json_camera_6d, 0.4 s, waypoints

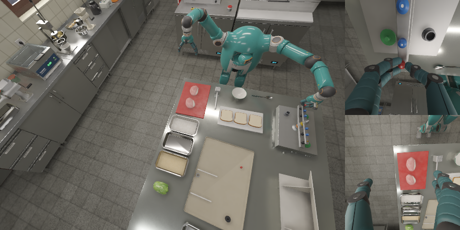R 125 -520 1178, 12 46 88, 95 22 -24, 126, tips 0 -75 146, 12 74 147, -12 74 147. L 1046 -81 1130, 26 28 92, -92 -22 33, 6, tips 0 13 145, 12 -10 146, -12 -10 147. Base. Camera 1257, -12 -46 -88
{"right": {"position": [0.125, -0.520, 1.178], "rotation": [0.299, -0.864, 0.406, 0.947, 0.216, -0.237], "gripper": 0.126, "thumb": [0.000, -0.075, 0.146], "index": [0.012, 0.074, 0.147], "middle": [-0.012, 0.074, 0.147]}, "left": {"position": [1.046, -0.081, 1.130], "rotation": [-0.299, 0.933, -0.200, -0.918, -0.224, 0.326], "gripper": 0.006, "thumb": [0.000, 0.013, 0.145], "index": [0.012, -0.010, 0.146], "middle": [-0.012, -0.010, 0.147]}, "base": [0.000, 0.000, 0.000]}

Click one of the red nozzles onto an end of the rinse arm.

{"right": {"position": [0.126, -0.522, 1.178], "rotation": [0.299, -0.864, 0.406, 0.947, 0.217, -0.237], "gripper": 0.126, "thumb": [0.000, -0.075, 0.146], "index": [0.012, 0.074, 0.147], "middle": [-0.012, 0.074, 0.147]}, "left": {"position": [1.048, -0.082, 1.132], "rotation": [-0.325, 0.857, -0.401, -0.926, -0.202, 0.319], "gripper": 0.000, "thumb": [0.000, 0.008, 0.143], "index": [0.012, -0.008, 0.145], "middle": [-0.012, -0.006, 0.145]}, "base": [0.000, 0.000, 0.000]}
